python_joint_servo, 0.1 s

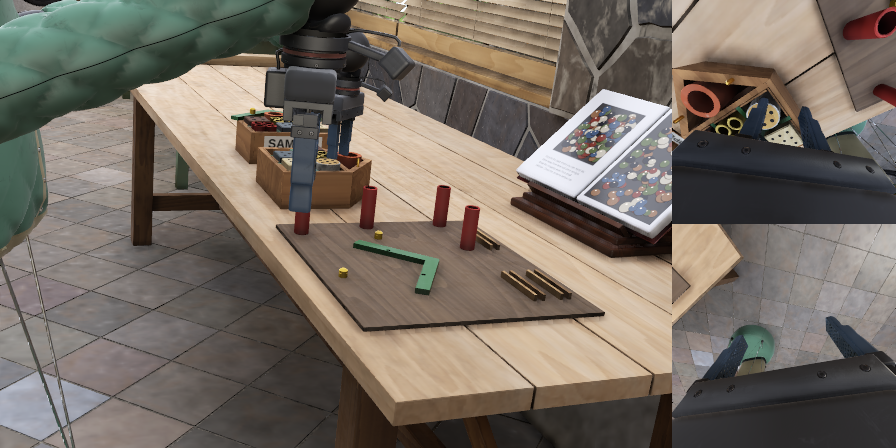R joints 102 77 -80 108 -80 110 -147, 639 -540 1076, 0 0 -100, 0 -100 0, 110. L joints 111 66 -111 115 97 -85 22, 680 376 906, -1 0 -100, -43 -90 0, 44. Torso joints 525. Camera 662 -1407 1310, 1 95 -30, 100 1 9
right.servo_j([1.778, 1.351, -1.389, 1.892, -1.403, 1.916, -2.568])
right.gripper.move(0.110)
left.servo_j([1.941, 1.145, -1.931, 2.012, 1.699, -1.488, 0.386])
left.gripper.move(0.044)
torso.move(0.525)

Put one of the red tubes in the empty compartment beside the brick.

right.servo_j([1.778, 1.353, -1.389, 1.894, -1.403, 1.914, -2.568])
left.servo_j([1.938, 1.047, -1.933, 1.984, 1.712, -1.458, 0.457])
